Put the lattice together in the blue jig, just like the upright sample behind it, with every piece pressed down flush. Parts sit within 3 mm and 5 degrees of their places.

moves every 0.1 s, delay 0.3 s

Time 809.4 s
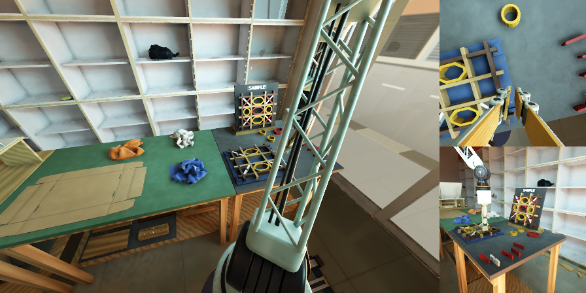C538 R608638424499600500597501476012e569467353

R540500496500519499500
R540500497500519498500
R540500497499520498500
R540501497500519499500
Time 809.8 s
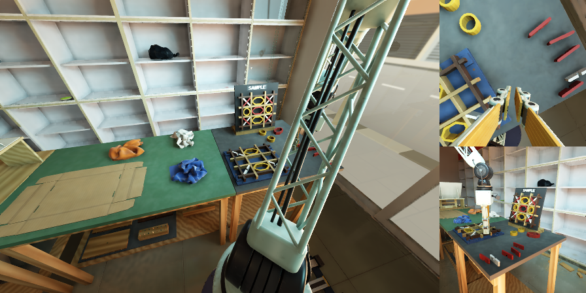C538 R623638423498600500589502454012e579469353

R540501497500519499500
R540500496500519498500
R540500497500519498500
R540501496500519499500
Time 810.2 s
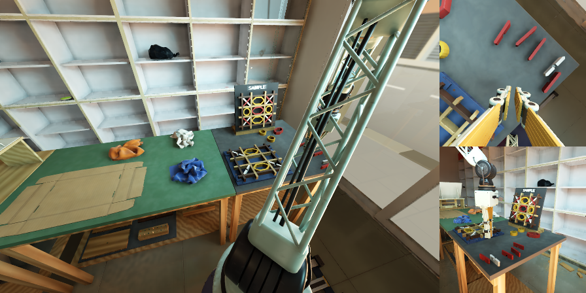C538 R641638422498600500570501428012e588473353

R540500497500519499500
R540502497500519498500
R538504497500518498500
R534509497500516498500
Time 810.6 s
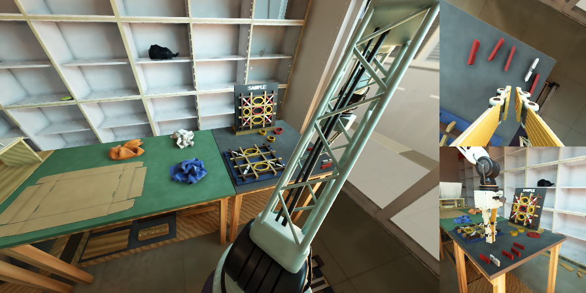C538 R658638420498600500547501412012e597478352

R527517498500513499500
R518521499500509499500
R508517499
R502510500500501498500
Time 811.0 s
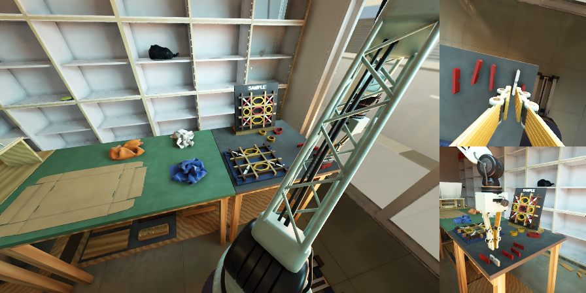C538 R671643419498600500527500404012e606484354

R500504500
hold
hold
R499500500
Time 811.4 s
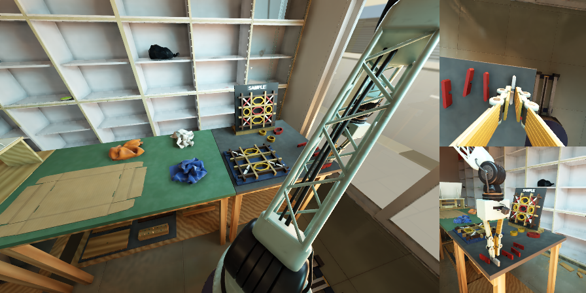C538 R672646419499600500525500403012e608486355

hold
hold
hold
hold
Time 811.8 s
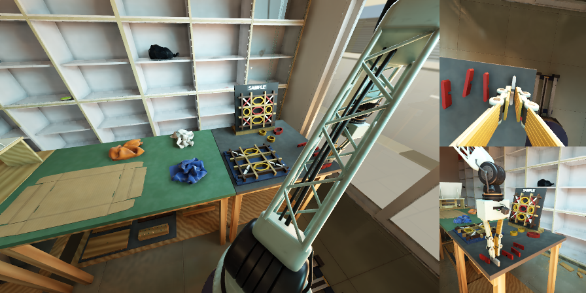C538 R672647419500600500525500403012e608486355

R499504500
R498508500500499500500
R499512500
R500512500
R500510500
R499507500
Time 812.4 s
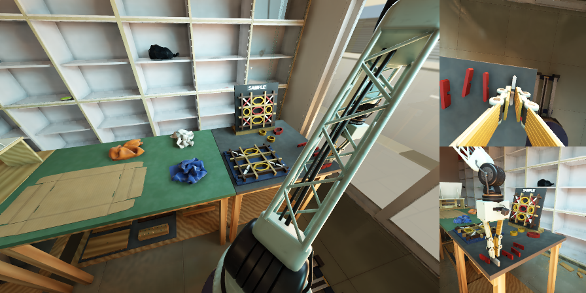C538 R672649419500600500526500403012e609487356

hold
R500501500
hold
R501500500500500500488
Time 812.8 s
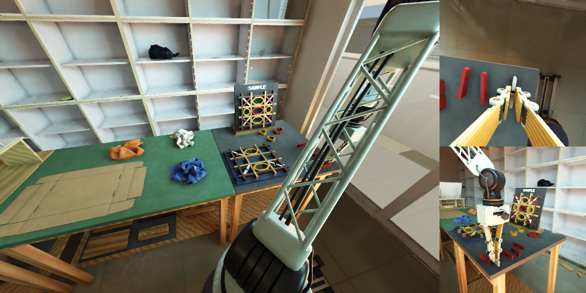C538 R672653419500600500526500403012e610489357

hold
R500500500
hold
hold
hold
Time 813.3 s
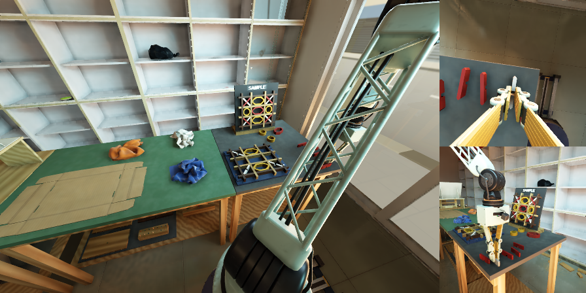C538 R672653419500600500526500403008e610489357

R500497500
R500491500
R498481500
R495470501500499500500
R485467504500497500500
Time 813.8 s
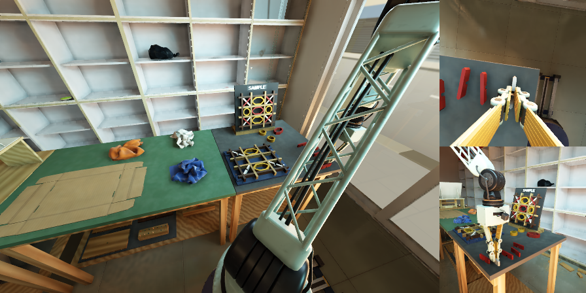C538 R672652419500600500526500403008e609488357

R471473507500493501500
R458484510499490501500
R451492512499488500500
R446497513499488501500
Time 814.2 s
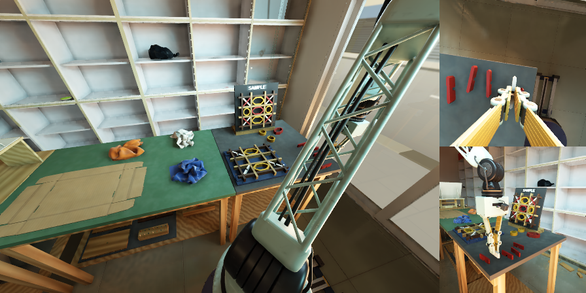C538 R665639420500600501530501405008e602481353

R445499513500487501500
R446500513500487502500
R446500513500487502500
R446500514500487502500
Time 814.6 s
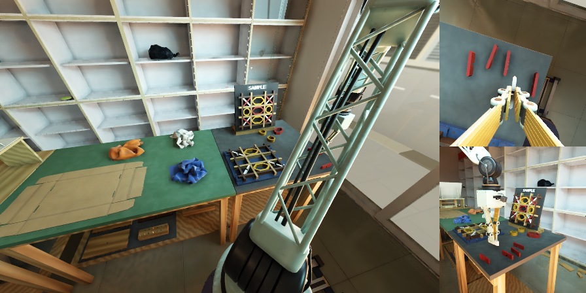C538 R644637426502600500546499411008e589475355

R445500513500487502500
R445500513500488502500
R445500513500488502500
R446501514500487502500
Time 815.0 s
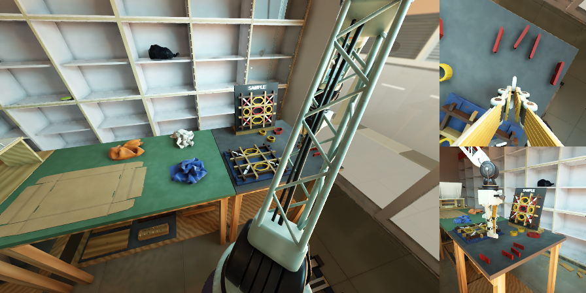C538 R622637431502600500562499422008e576471357

R446501513500487502500
R447500513500487502500
R448501513500488502500
R453504512500489502500
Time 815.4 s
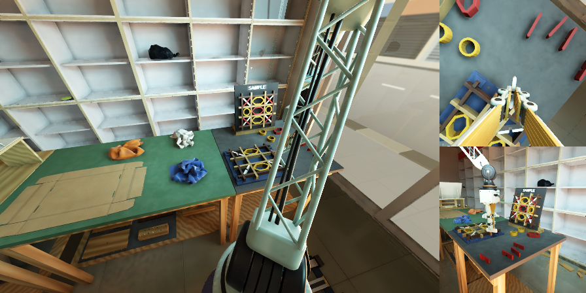C538 R599637436502600500575499434008e564469360

R461508510500491502500
R473510507501494502500
R486511504501497502500
R495508501
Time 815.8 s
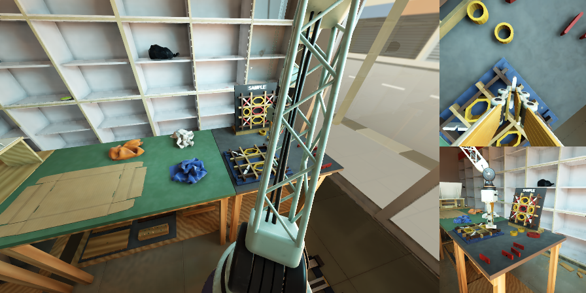C538 R581638440502600499584498446008e554469363

R500505500
R501501500
hold
hold
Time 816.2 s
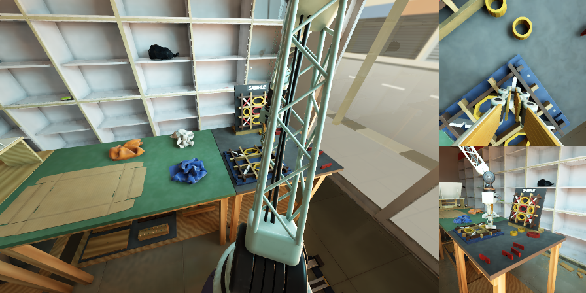C538 R576642442500600500586500449008e554470365

hold
R500502501500499500500
R500504501
R500506501
R499508500
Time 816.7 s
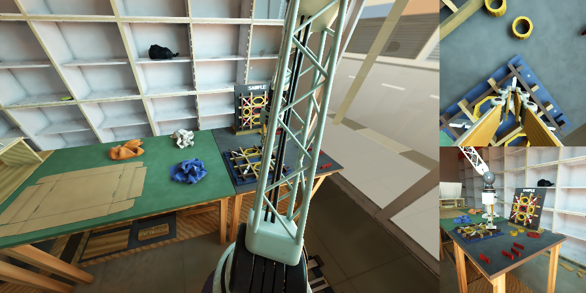C538 R576642442500600500587500450008e554470366

R499512500
R500514500
R501513500
R500511500
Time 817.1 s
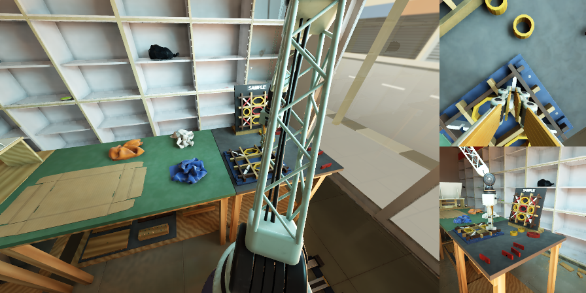C538 R576647442500600500587500450008e554472368

hold
hold
R500503500
hold
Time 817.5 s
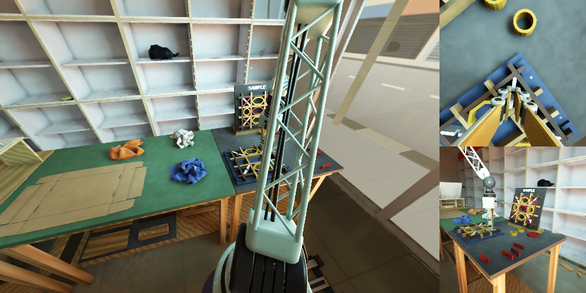C538 R576650442500600500587500450008e555474370

R500503500500500500510
R500503500500500500507
hold
hold
R500499500
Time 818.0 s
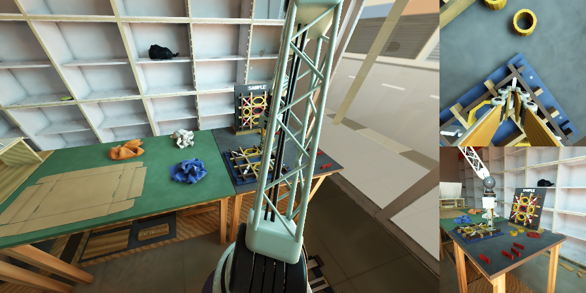C538 R576650442500600500587500450008e555474370

R500493500
R500486500
R503475501500501500500
R509467502500502500503
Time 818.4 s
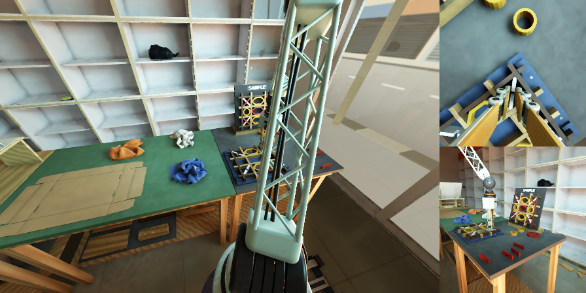C538 R576649442500600500587500450015e555474370

R521466506500505500500
R533473509500508500500
R545484513499511500500
R551492514499513500500
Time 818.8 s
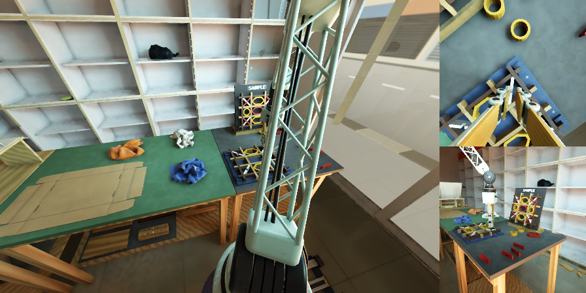C538 R581636444500600501584500446018e555469364

R555499515500513500500
R555501514500513500500
R555501514500513499500
R555501515500514498500
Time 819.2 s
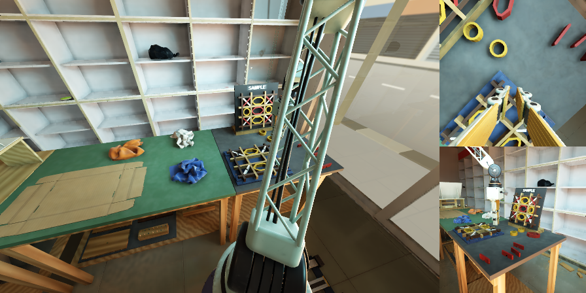C538 R602633449499600500573501432018e565473365

R555501515501514498500
R555501515501513498500
R554503514501513498500
R553504515501513498500
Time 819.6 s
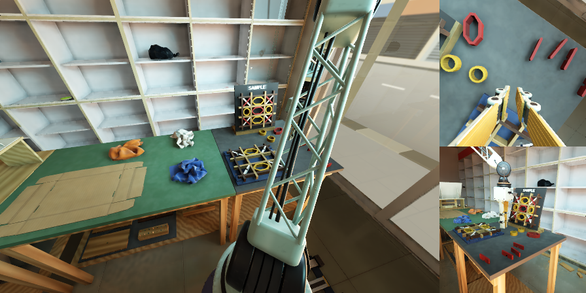C538 R622633455498600499560500420018e578480370

R548512513501512498500
R540519511501510498500
R528526507501507498500
R517528505501504498500
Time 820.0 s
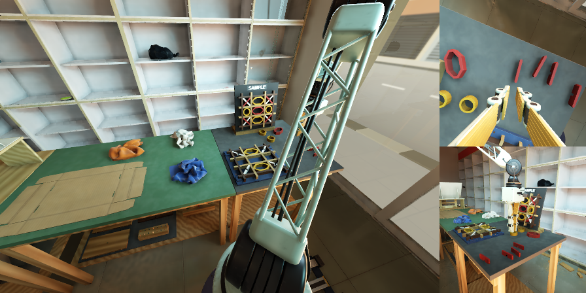C538 R645635461498600499543500410018e590490375

R508524502
R503516501
R500507499
hold
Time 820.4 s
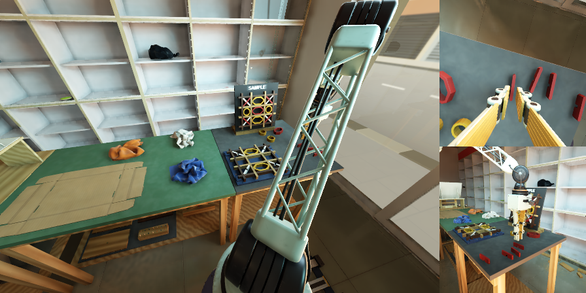C538 R651646463499600499538500408018e597499379

hold
hold
R499504501
R499508501
